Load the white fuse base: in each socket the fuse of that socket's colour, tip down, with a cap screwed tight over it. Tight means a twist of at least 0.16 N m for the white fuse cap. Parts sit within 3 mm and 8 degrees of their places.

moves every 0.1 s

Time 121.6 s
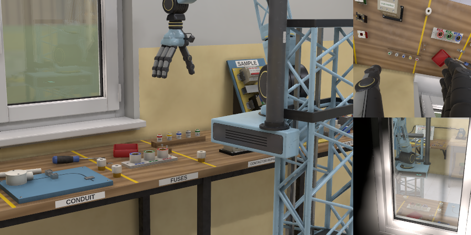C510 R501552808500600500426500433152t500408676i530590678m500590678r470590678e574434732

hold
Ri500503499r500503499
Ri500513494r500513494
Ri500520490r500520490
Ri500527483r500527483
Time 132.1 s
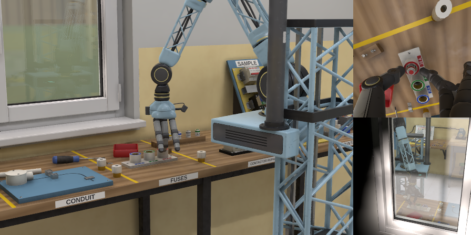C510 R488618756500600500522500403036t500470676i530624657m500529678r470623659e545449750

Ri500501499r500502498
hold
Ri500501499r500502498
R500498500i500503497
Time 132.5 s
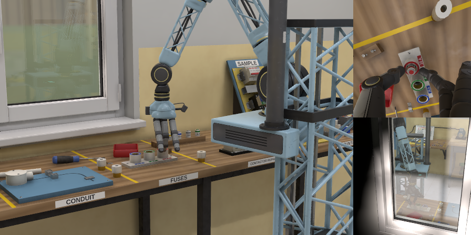C510 R488618756500600500522500403035t500470676i530622660m500528678r470622659e545449750

R500491500i500505496r500503497
R502482500t500498500m500502500
R511473499500501500500t500495500i500502498m500505500
R522471498500503500500t500494500m500506500
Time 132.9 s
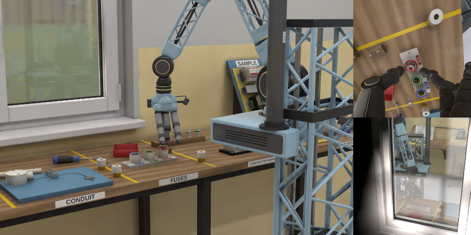C510 R491609756500600500521500402041t500467676i530625657m500531678r470622659e552445746

R536480497500506499500t500495500
R547493495499508498500
R551501495500509496500
R550503495500509494500r500504496
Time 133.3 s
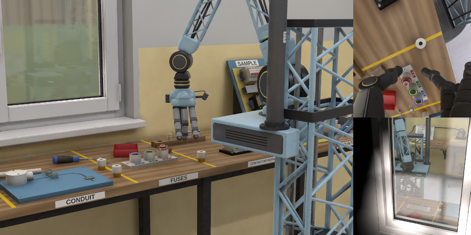C510 R511606754503600500509500400047t500463676i530625657m500534678r470622659e563438738

R545507494500508493500
R540512496500506492500
R526514498500503492500
R511513499501500493500
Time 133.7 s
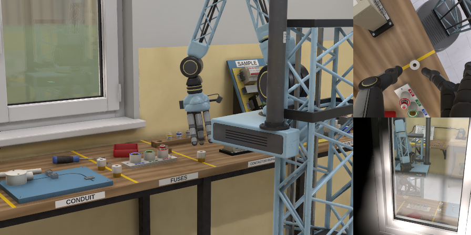C510 R525611752513599500502499400048t500463676i530625657m500534678r470622659e563437737

R503508500501500495500
R501504500500500497500
hold
R500501500
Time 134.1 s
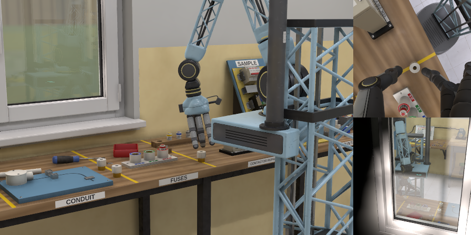C510 R526613752517599500502500400048t500463676i530625657m500534678r470622659e559439739

hold
hold
hold
R499505497t500503500m500497500r500502498
R498510495i500499501m500494499
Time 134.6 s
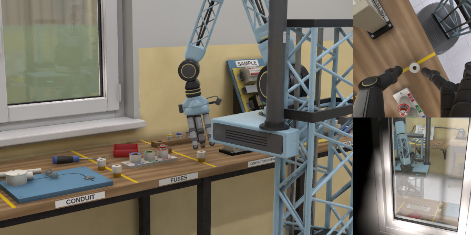C510 R526614752517599500502500400047t500464676i530625657m500534678r470622659e558440740

R498514495t500501500i500499500m500498500
R498515496t500502500m500497499
R499515498t500501500i500501499m500501500r500505496
R500514499m500499500r500504497
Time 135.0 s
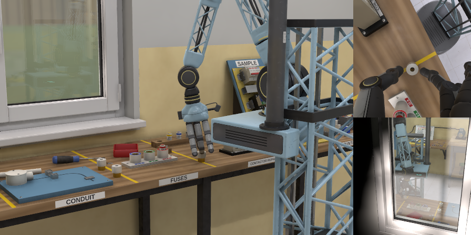C510 R525620750517599500502500400041t500466676i530624657m500530678r470622660e552443743

R500512499t500504500m500496500
R500510500t500505500
R500506500t500505500m500496500
Rt500505500m500496500
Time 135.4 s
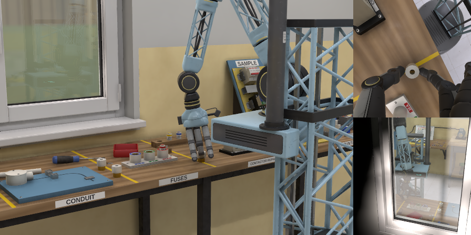C510 R525624750517599500502500400033t500470676i530625657m500527678r470623658e547446745

Rt500505500m500496500
Rt500502499i500499501m500497499
Rt500507498i500495505m500489496r500499501
Rt500512496i500493506m500480493r500495505
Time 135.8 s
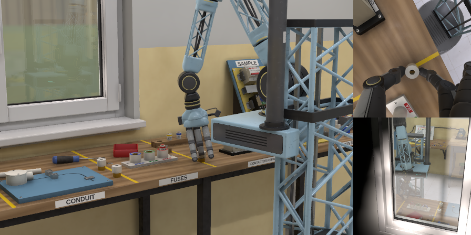C510 R525624750517599500502500400029t500472676i530623659m500525677r470622659e547446745

R500498500t500513495i500493506m500479492r500491507
R500489500t500514495i500492506m500479492r500492506
R499479500501499500500i500492506m500479493r500492506
R497466501501492500500i500492506r500492505
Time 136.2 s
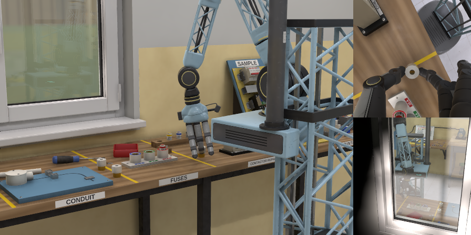C510 R525618750517599501504501400028t500473675i530613667m500524677r470612667e552443743

R492459501500483500500i500492505r500492505
R485459502499473500500i500492505r500492505
R476465504499465500500i500494504m500479492r500492505
R468475506500462500500i500494504r500493504
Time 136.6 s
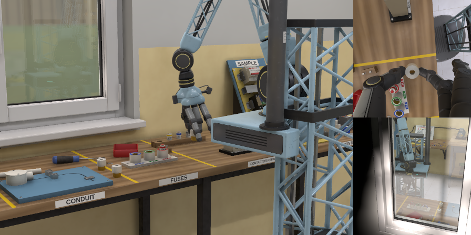C510 R517602751515599508546500411028t500473675i530604672m500524678r470602673e565435732

R462484507500461500500
R459493507500461500500i500499500
R458499507500462500500
R458504507500468500500
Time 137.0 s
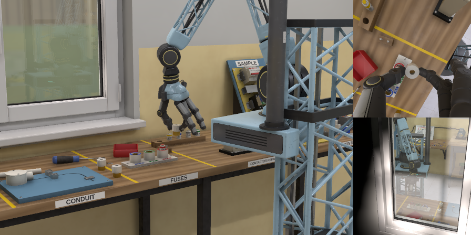C510 R499599755509599515587500451028t500473675i530602673m500524678r470599675e562437736

R460507507500476501500i500497501r500498500
R471510505500487501500
R484510503i500496502r500498501
R494507501i500496502r500498501
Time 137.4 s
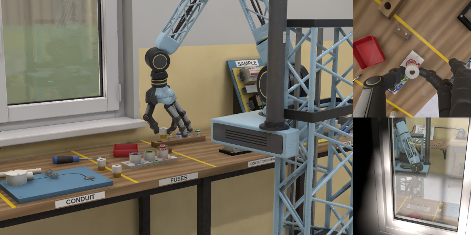C510 R488603757506599516594499466028t500473675i530598675m500524678r470597675e554443744

R497503500
R499501500
hold
hold
hold
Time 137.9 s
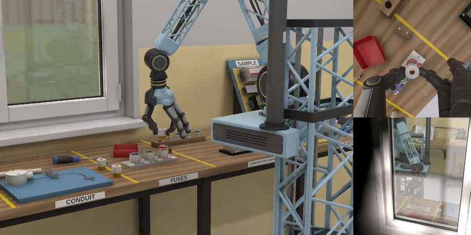C510 R488604756506599516594500465028t500473675i530596676m500524678r470595676e553444745

hold
R500506500500499500500
R501512499
R500514498
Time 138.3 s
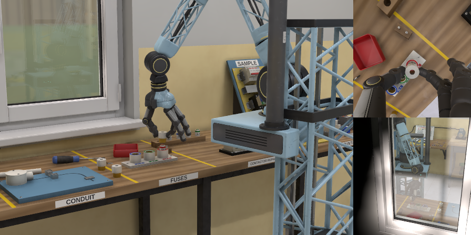C510 R488607756506599516594500466028t500473675i530596676m500524678r470595676e552445746

R500512498
R500512499
R500511501
R500510500
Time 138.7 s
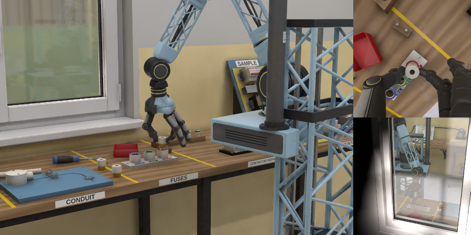C510 R488612756506599516594500466028t500473675i530596676m500524678r470595676e547447748

R500509500
R501508500
R500507500500501500500
R500506501501505500500
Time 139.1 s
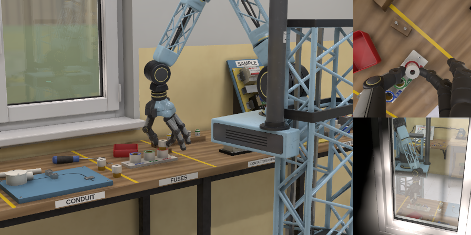C510 R488615756506599516594500465027t500474675i530596676m500524677r470595676e545449749

R499503501500510500500
R500502501500518500500
R499502502500526500500
R499502502500536500500
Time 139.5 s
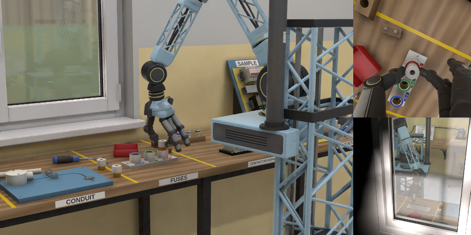C510 R487615756511599513578500438027t500474675i530596676m500524677r470595676e543450749

R499502502500545500500
R499502502500548500500
R500502502500548500500
R500501502500549500500
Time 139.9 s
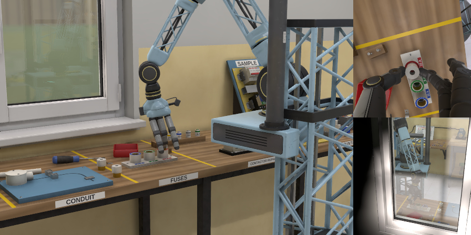C510 R487615756517599503519500402027t500474675i530596676m500524677r470595676e540451748

R500501502501549500500
R500501502501548500500e496500496
R501501502500548500500
R501501502500549500500
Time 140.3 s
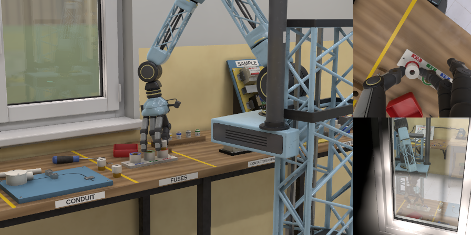C510 R487615757515599492450500414027t500473675i530596676m500524677r470595676e539451747

R501501502500549500500
R501501501500548500500
R501500501500548500500
R502500501500549500500
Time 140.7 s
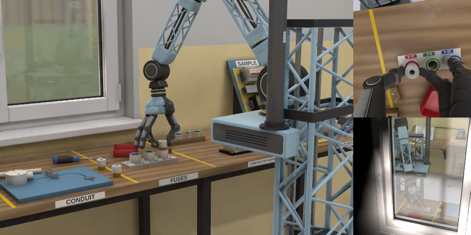C510 R488615757506599484405500469027t500473675i530596676m500524677r470595676e540450746

R502500500500549500500
R501500500500548500500
R501500500500547500500
R501500499500547500500
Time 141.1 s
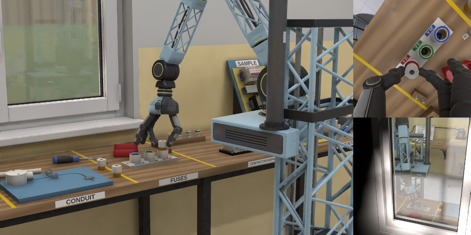C510 R488615757493599484408500540027t500473675i530596676m500524677r470595676e542447742

R501500499501547500500
R501500499501547500500
R501501498500548500500
R501501498500548500500
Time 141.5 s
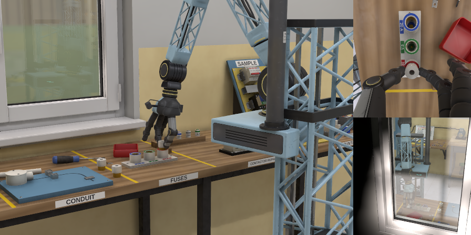C510 R489616757485599493458500591027t500473675i530596676m500523677r470595676e541444734

R500500498500546500500
R500500498500541500500
R500501498500536500500
R499501498500533499500
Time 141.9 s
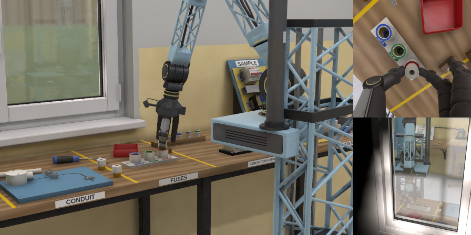C510 R489616757483598503517500599027t500473675i530596676m500524677r470595676e538443725

R499501499501531499500
R499501499501529500500
R499500499500528500500
R499501499500527500500
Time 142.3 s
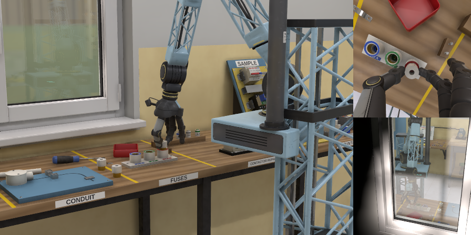C510 R489616756486599509558500582027t500473675i530596676m500524677r470595676e532443713

R499501499501527499500
R499501499500527499500e478509462
R498501499500528500500
R499501500501528500500
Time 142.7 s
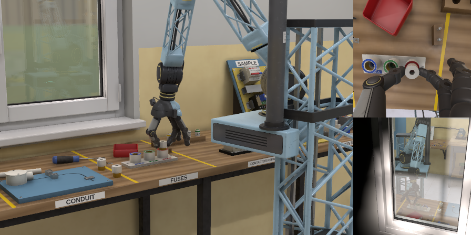C510 R488616756491599514586501551027t500473675i530596676m500524677r470595676e524446699

R499501500501529499500
R498501500500530499500
R498501500500534500500
R499501501500538500500
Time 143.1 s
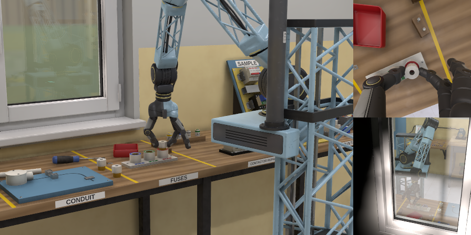C510 R488616756498599517600501505027t500473675i530596676m500524677r470595676e515453682

R498501501501540499500
R498501501501541499500
R499501501501539499500
R499501501500534500500
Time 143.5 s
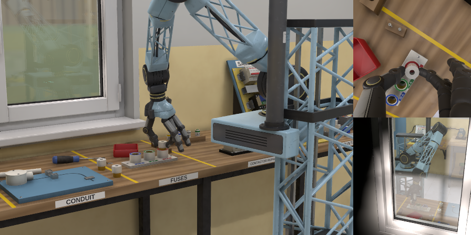C510 R487616756509598515586500448027t500473675i530596676m500524677r470595676e504467665

R500501501500527500500t500508498m500488497
R500501502500519500500t500501500m500499500
R500501501500512500500t500499500m500501500
hold
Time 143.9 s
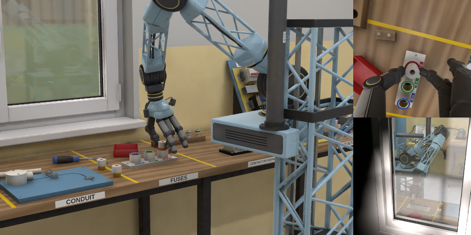C510 R487616756512599512570501428031t500472675i530596676m500526678r470595676e499474660

Rt500499500
Rt500499500m500500499
Rt500496500m500503500
Rt500495500m500504500
Rt500497500
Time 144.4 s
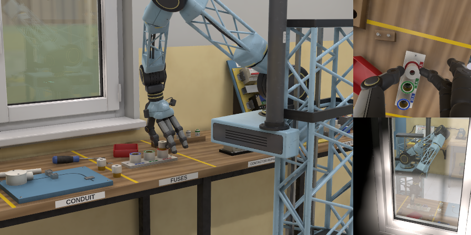C510 R487616756512599512570501428038t500468676i530596676m500529677r470595676e499474661

R500500500500499500500i500514492r500514492
R501498501500489500500t500499500i500517490m500502500r500520489
R502495501500477500500i500516490r500520488
R502494501499466500500i500515489r500515489
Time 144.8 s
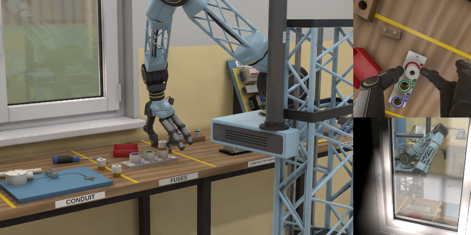C510 R488615756509599515584500447041t500467676i530613666m500531677r470615665e502470663

R501494500499459500500i500512491r500510492
R501496500500457500500i500509493r500507494
R501496500500457500500i500505496
R501497499500459500500
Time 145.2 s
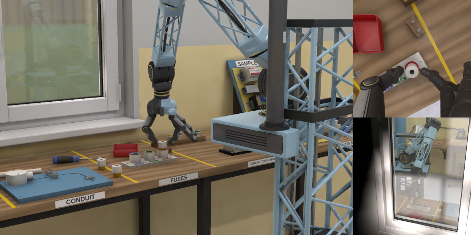C510 R488613757499599517600500508041t500467676i530623658m500531677r470624658e513455677

R500498500500463501500r500501499
R501499500500467501500i500501499
R501499500499469500500
R501500500499470500500
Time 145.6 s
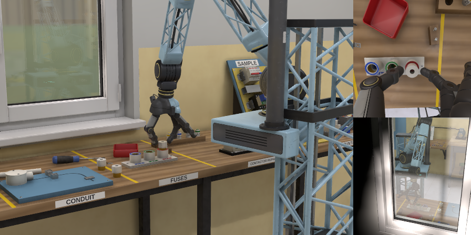C510 R488613756491599514583500555041t500467676i530624657m500531677r470624657e524446693

R501500500499471500500
R501499501500471500500
R500499500499471500500
R500500501499470500500
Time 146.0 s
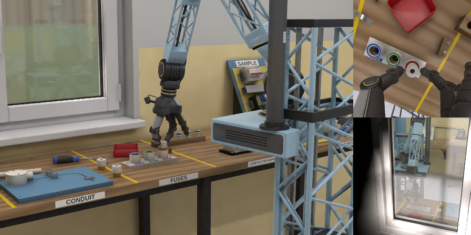C510 R488613756486599509551499586041t500467676i530625657m500531677r470624657e531443707

R500500501499469500500
R500499501499466499500
R500499501499461499500e509500523
R500500501499457498500
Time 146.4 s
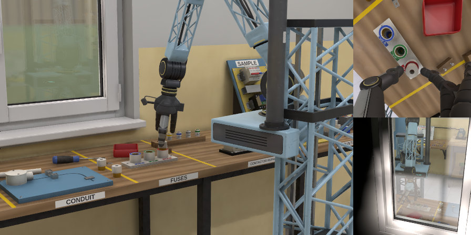C510 R488613757485599501499499600041t500467676i530625657m500531677r470624657e536442718

R501500501500454498500
R500500501500452497500
R500500501501451497500
R499500500501451497500
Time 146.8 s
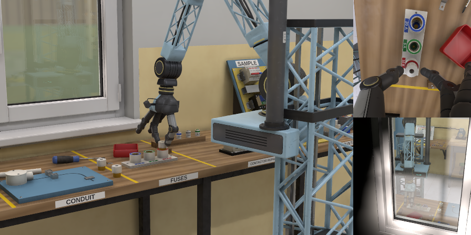C510 R488613757492600494432499573041t500467676i530625657m500531677r470624657e537443725

R500499500502452498500
R499499500503452499500
R500500500503451499500
R500500500503451499500
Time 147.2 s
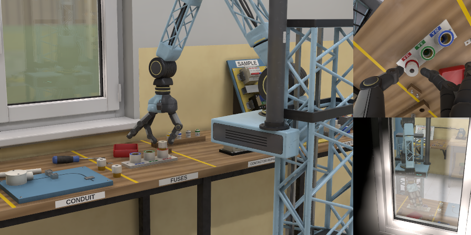C510 R488613757499600495400500508041t500467676i530625657m500531677r470625657e538444729

R500500500503452500500
R500500499503452501500
R500500499502452501500
R500500500501452501500
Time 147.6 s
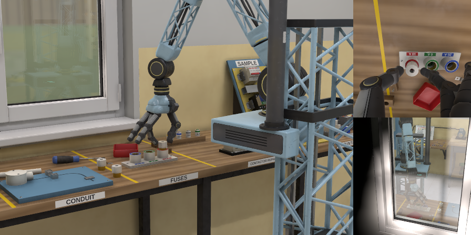C510 R488613757501600499421500439041t500467676i530625657m500531677r470625657e541444733

R500500500501451501500
R500500500501451501500
R500499500500452500500
R500499500500452500500e509503515
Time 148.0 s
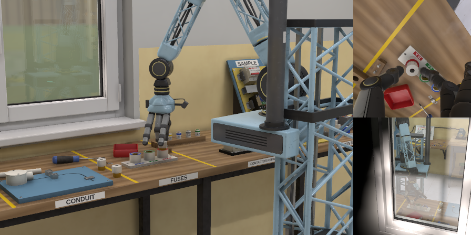C510 R488613757500600500483501402041t500467676i530625657m500531677r470625657e545445740

R500500500499452500500
R500501500499452500500
R500502501500451500500
R500503500500451500500
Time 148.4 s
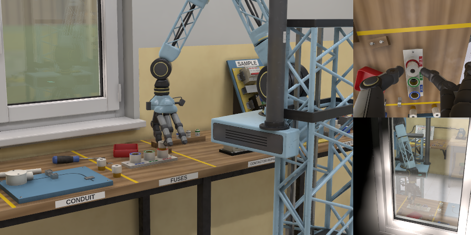C510 R488613757500600500554500416041t500467676i530625657m500531677r470625657e549447748

R500504500500452500500
R500505501499456501500t500503500m500498500
R500505500499464501500t500504500m500496500e505507516
R500504500500476500500t500504500e502504509
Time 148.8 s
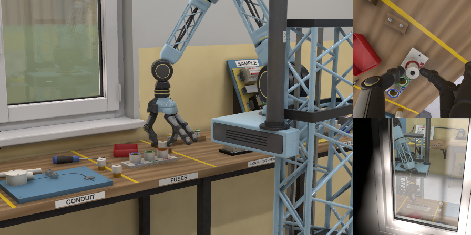C510 R488615757500600500592500461036t500469676i530625657m500529677r470625657e552450757

Rt500504500m500496500
R500500500500498500500t500504501m500496501
Rt500504500m500501500
R500500500t500505500m500502500
Rt500501500m500498500
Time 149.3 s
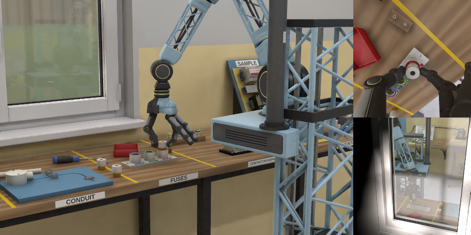C510 R488615757500600500594500466031t500474676i530625657m500528678r470625657e553451758

R501500500500507500500t500506498i500497503m500488497r500497503
R501500500500518500500t500511496i500493506m500480494r500493506
R500500500500531500500t500514495i500493506m500478492r500493506
R500500500500541500500i500492506r500492506
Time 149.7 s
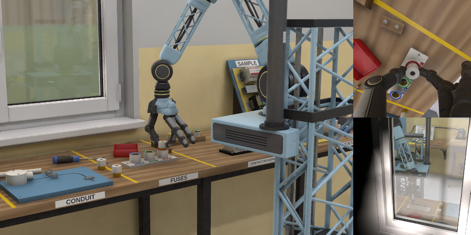C510 R488616757500600500582500443027t500475676i530619662m500525678r470619662e551450755

R500500500500546500500t500514495i500492506m500478493r500492506
R500500499500548500500i500492506r500492506
R500500499501549500500i500492505r500492505
R500500500500548499500i500492505r500492505
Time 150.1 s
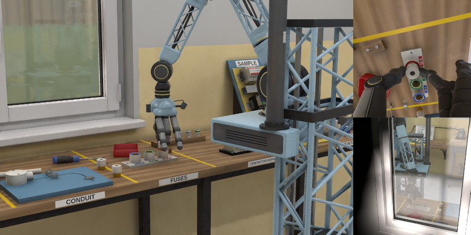C510 R488616757500600500525500403027t500475675i530610669m500525678r470610669e546447746

R499500500500548500500i500492505r500492505
R499500500500548500500i500492505r500492504
R499500499501548500500
R499501500501548499500
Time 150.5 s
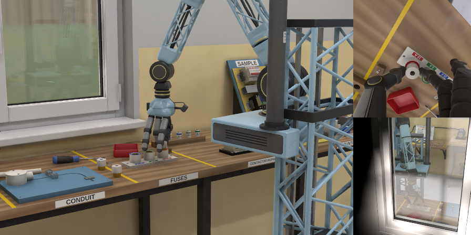C510 R488616757500600500454500411027t500475676i530600674m500525678r470599674e541446739

R499500500500548500500r500495502e487498479
R499500500500548500500
R499500500501548500500
R499501500501548500500
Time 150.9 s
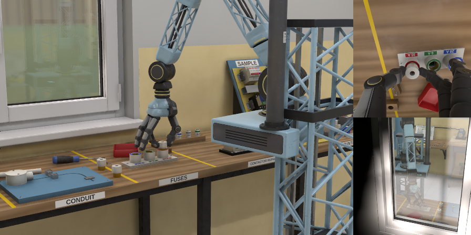C510 R488616757500600500406500465027t500474676i530599675m500525678r470595676e536445730

R499500500500548500500
R499500501500548499500
R499501501500548499500
R500501501501548500500
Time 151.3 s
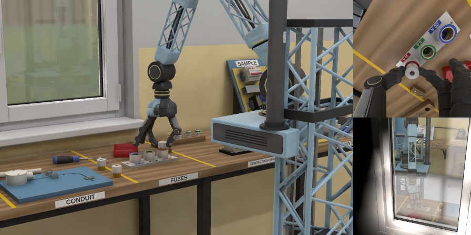C510 R488616757500600500407500536027t500474676i530599675m500524678r470595676e532445723

R500500501501548500500
R500501501500548500500
R500501501500548500500
R500500501500548500500
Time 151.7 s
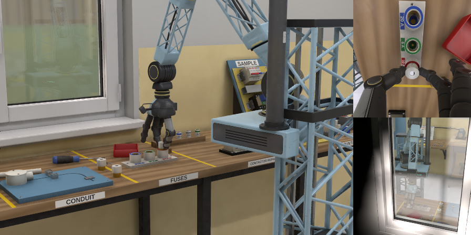C510 R488616757499600500454500589027t500474676i530599675m500524678r470595676e528446716

R500501500500548499500
R500501501500548499500
R500501500501548500500e486506477
R501501500501548500500
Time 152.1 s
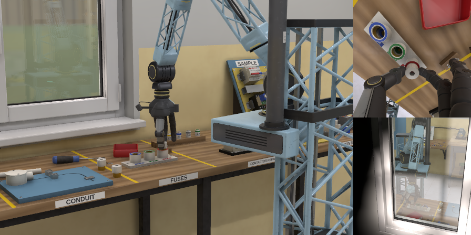C510 R488616757500600500525500597027t500474676i530599675m500524678r470595676e522448707

R501501500500548500500
R500501500500548500500
R501501500500548499500
R501501500500548499500
